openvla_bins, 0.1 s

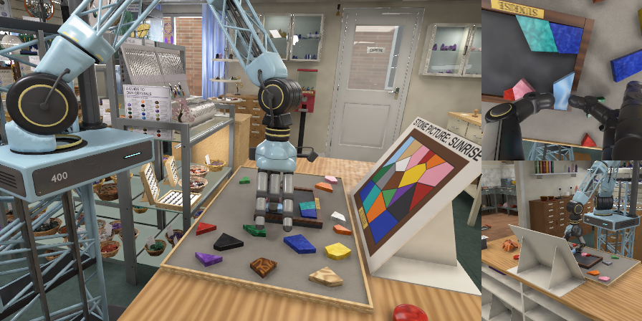R 80 117 768, -4 96 28, -7 28 -96, 22, tips 0 -24 158, 30 118 163, 0 21 160, -30 113 166. Camera 383, 4 -95 -30

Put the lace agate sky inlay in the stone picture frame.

128 129 129 128 128 127 30 128 128 128 128 128 128 128 128 128 128 128 128
